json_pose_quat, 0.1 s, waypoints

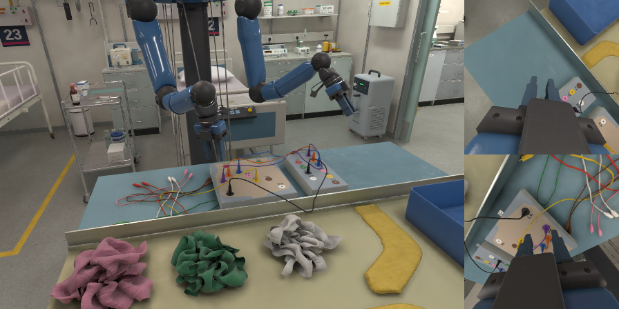R 520 -16 175, -2 12 -99, -57 -82 -9, 40. L 429 532 254, 44 40 -80, 67 -74 0, 21. Base. Camera 1484 -137 630, -89 17 -42, 20 98 -3
{"right": {"position": [0.520, -0.016, 0.175], "rotation": [0.054, -0.953, 0.296, 0.026], "gripper": 0.040}, "left": {"position": [0.429, 0.532, 0.254], "rotation": [0.115, -0.886, -0.340, -0.294], "gripper": 0.021}, "base": [0.000, 0.000, 0.000]}

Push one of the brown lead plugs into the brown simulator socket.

{"right": {"position": [0.516, -0.029, 0.165], "rotation": [0.080, -0.942, 0.312, 0.094]}, "left": {"rotation": [0.112, -0.886, -0.338, -0.295]}, "base": [0.001, -0.001, -0.001]}
